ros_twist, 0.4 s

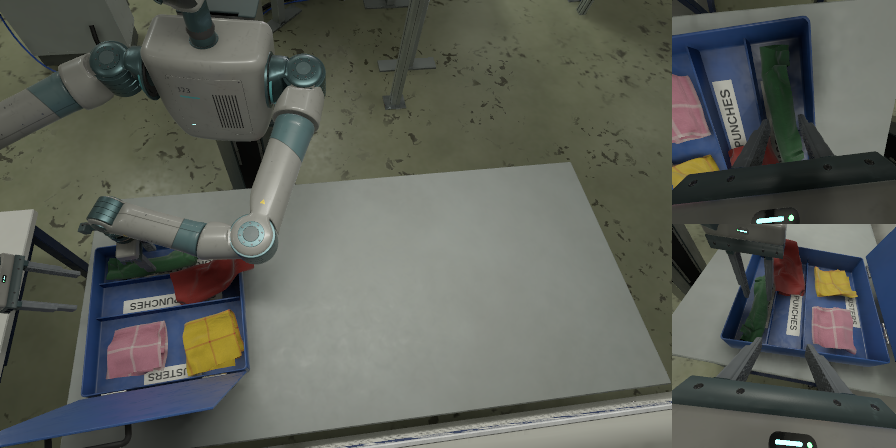R 586 -324 999, -15 62 -77, 97 23 0, 80. L 460 -177 938, 0 1 -100, -97 -25 -1, 52. Base. Camera 874 335 2045, -45 1 -89, -6 100 4

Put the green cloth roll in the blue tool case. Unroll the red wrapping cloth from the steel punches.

right_twist: {linear: {x: 0.000, y: 0.000, z: 0.000}, angular: {x: 0.00, y: 0.00, z: 0.00}}
right_gripper: {position: 0.080}
left_twist: {linear: {x: 0.007, y: 0.041, z: 0.068}, angular: {x: 0.00, y: 0.00, z: 0.00}}
left_gripper: {position: 0.061}
cmd_vel: {linear: {x: 0.000, y: 0.000}, angular: {z: 0.000}}
